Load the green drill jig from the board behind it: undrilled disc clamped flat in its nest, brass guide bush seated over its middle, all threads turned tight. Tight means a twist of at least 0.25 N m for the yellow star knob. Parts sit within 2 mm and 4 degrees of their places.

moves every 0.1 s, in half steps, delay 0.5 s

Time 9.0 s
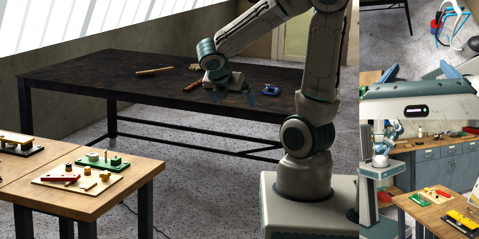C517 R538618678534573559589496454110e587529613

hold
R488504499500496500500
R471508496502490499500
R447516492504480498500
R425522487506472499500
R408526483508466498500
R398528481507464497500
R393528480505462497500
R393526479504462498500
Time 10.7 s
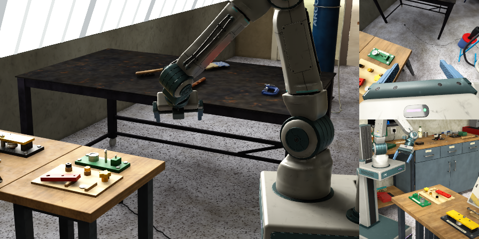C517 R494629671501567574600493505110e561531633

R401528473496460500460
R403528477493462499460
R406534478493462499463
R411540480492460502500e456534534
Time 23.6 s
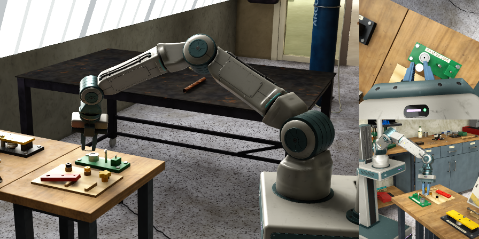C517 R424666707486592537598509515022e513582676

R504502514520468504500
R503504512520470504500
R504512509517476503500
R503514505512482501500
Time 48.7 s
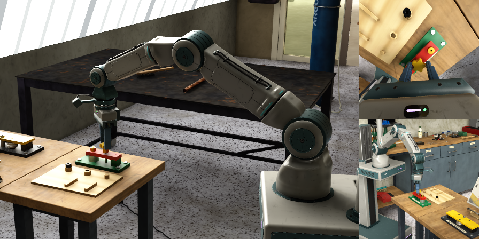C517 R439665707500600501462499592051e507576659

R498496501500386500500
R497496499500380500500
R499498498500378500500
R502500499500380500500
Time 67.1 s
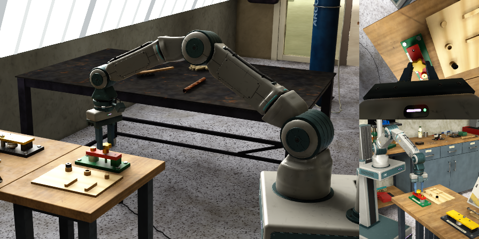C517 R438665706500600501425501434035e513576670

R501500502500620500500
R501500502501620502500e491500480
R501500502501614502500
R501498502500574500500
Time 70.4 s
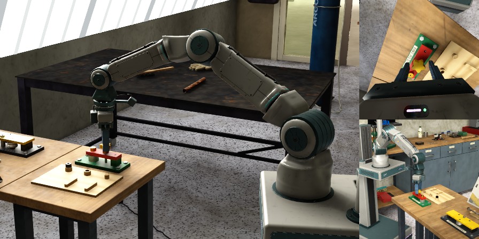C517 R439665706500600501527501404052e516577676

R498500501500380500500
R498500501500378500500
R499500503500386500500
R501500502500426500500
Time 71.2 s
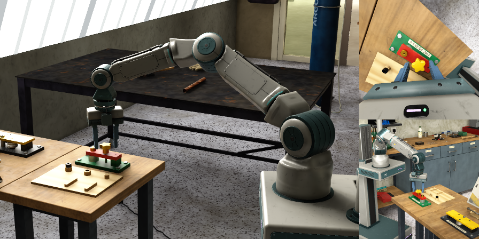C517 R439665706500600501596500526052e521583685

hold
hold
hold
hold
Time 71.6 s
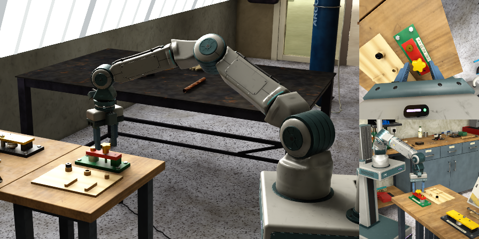C517 R439665706500600501576500565052e521584687

R502500499500546500500
R502500499500590500500e497490488
R502500499500614500500
R502500499500616500500
R501500497500616500500
R499500498500616500500
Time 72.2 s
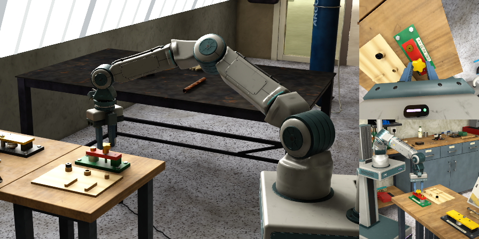C517 R439665707500600501576500565034e521584687

R499500498500616500500
R500500500501616502500e491488482
R500500500501616502500
R500500500500616500500
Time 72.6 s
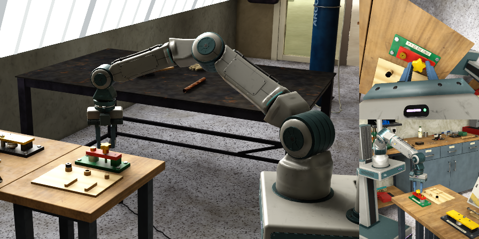C517 R439665706500600501600500502034e520581683

R500500500500618500500
R500500500500618500500
R500500500500616500500
R500500500500616500500
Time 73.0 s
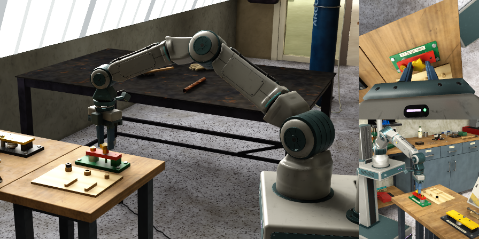C517 R439665706500600501571500429034e518579679

R500500500500616500500
R500500500500616500500e489496481
R501500502500616500500
R501500502500616500500
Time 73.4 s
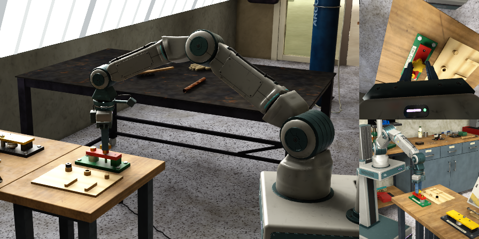C517 R438665706500600501497501400034e515577674

R501500502500616500500
R501500502500616500500
R501500502501616502500
R501500502501616502500
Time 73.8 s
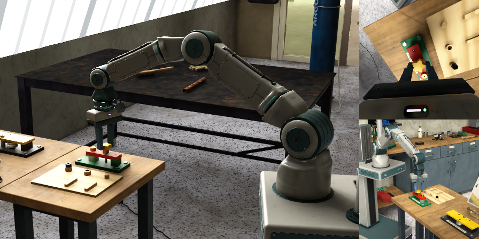C517 R438665706500600501433501425034e513576670

R501500502500616500500
R501500502500616500500
R501500502500616500500e491502480
R501500502500612500500
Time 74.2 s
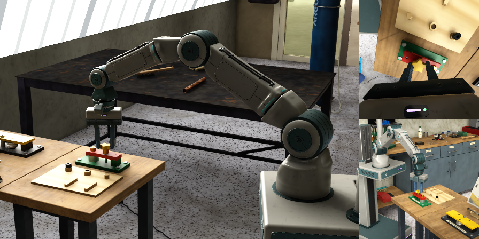C517 R438665706500600501400500506034e510576665

R501500502500596500500
R501500502500578500500
R501500502500560500500
R501500502501548502500
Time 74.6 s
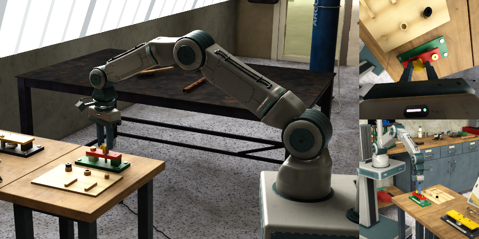C517 R438665707500600501428500570034e507576660

R501500502501536502500
R501500502500528500500
hold
R501500502500508500500
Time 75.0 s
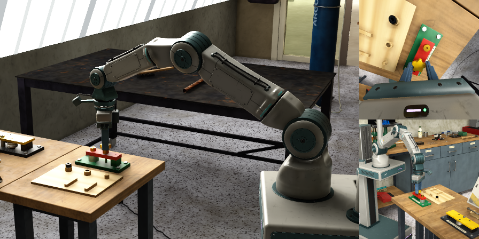C517 R439665707500600501497499600034e505577657

hold
hold
R501500502500504500521
hold
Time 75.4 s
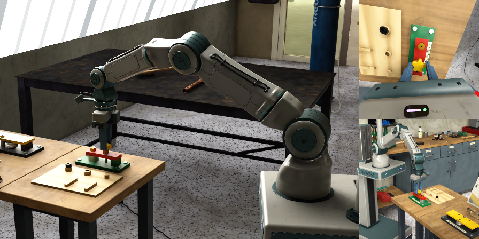C517 R439665707500600501522499597034e504577655

R500500500
hold
R499490498
R500474500
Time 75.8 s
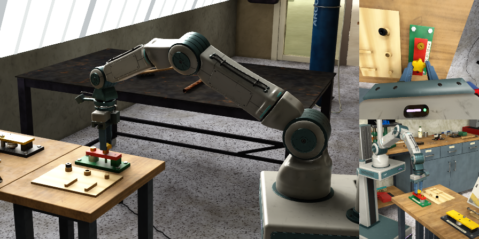C517 R439665707500600501525499597034e504577655

R504450498
R512428492
R524416486
R534416479
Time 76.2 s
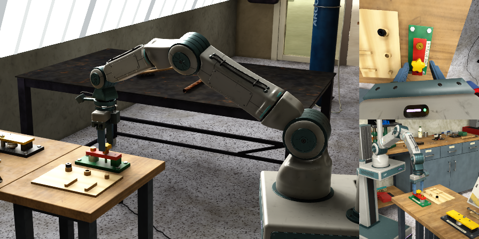C517 R439665707500600501526499596055e504577655

R539430479
R532446483
R520466491
R508486494
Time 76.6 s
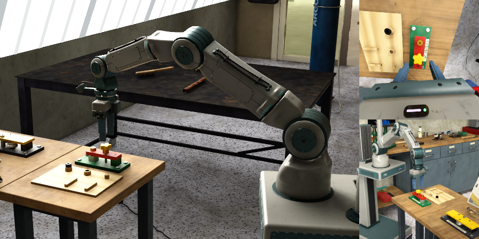C517 R440654706500600501526499596055e507573654

hold
hold
hold
hold
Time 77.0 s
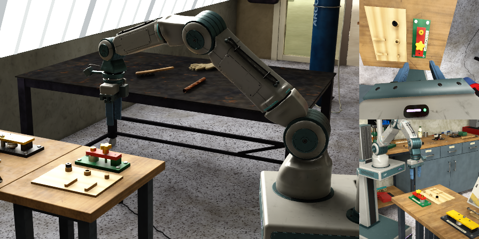C517 R447641702500600501526499596055e514562649

hold
hold
hold
hold
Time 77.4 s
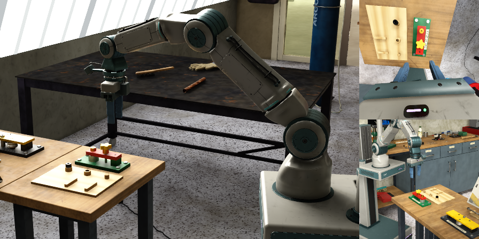C517 R447640702500600501526499596055e515560648

hold
hold
hold
hold
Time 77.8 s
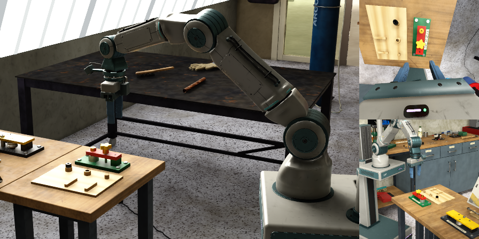C517 R447640702500600501526499596055e515560648

hold
hold
hold
hold
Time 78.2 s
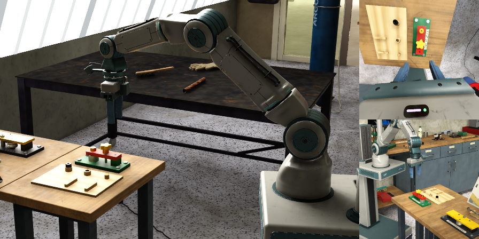C517 R447640702500600501526499596055e515560648

done
